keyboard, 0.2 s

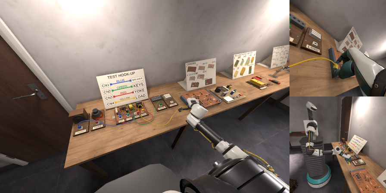R 359 597 523, 23 92 33, 6 -35 94, 5, tips 15 33 124, 16 61 125, 6 45 63, -10 43 56, -22 41 51. Base. Head -20 42. Camera 694, 0 68 73, 100 0 0

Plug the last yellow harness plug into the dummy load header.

> a10 r3 w9 i4 e9 j10 x5
